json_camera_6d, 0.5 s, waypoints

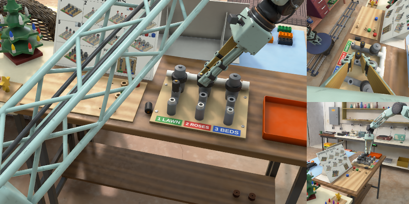R 173 -85 1249, -59 64 49, 3 -59 81, 24. Base. Camera 1662, 3 -77 -63
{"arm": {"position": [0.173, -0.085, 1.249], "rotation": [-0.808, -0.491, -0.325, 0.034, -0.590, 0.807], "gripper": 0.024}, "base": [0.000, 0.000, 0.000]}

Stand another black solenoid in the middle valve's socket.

{"arm": {"position": [0.187, -0.062, 1.263], "rotation": [-0.771, -0.520, -0.368, 0.058, -0.632, 0.773], "gripper": 0.020}, "base": [0.000, 0.000, 0.000]}
